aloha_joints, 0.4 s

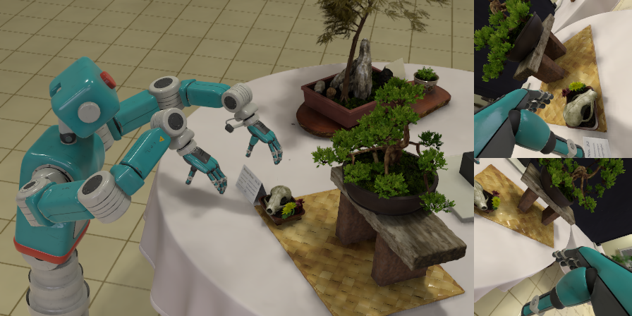R joints 127 26 -76 87 80 -99 59, 411 -57 241, 0 0 -100, 100 0 0, 63, tips 10 -8 81, 14 69 82, 3 70 83, -8 70 80, -19 69 68. L joints 123 52 -100 72 98 -63 11, 481 228 151, 2 -8 -100, -98 19 -3, 63, tips 10 8 81, 14 -69 82, 3 -70 83, -9 -70 80, -19 -68 68. Torso joints 183. Camera 771 -1427 1179, -18 83 -52, 97 23 3
[2.155, 0.908, -1.748, 1.265, 1.709, -1.095, 0.193, 1.00, 0.010, 0.008, 0.081, 0.014, -0.069, 0.082, 0.003, -0.070, 0.083, -0.009, -0.070, 0.080, -0.019, -0.068, 0.068, 2.220, 0.460, -1.321, 1.520, 1.396, -1.728, 1.025, 1.00, 0.010, -0.008, 0.081, 0.014, 0.069, 0.082, 0.003, 0.070, 0.083, -0.008, 0.070, 0.080, -0.019, 0.069, 0.068, 0.183]

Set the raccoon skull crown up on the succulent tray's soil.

[2.150, 0.899, -1.747, 1.253, 1.711, -1.092, 0.188, 1.00, 0.010, 0.008, 0.081, 0.014, -0.069, 0.082, 0.003, -0.069, 0.083, -0.009, -0.070, 0.080, -0.019, -0.068, 0.068, 2.221, 0.460, -1.321, 1.521, 1.396, -1.728, 1.026, 1.00, 0.010, -0.008, 0.081, 0.014, 0.069, 0.082, 0.003, 0.070, 0.083, -0.008, 0.070, 0.080, -0.019, 0.069, 0.068, 0.183]
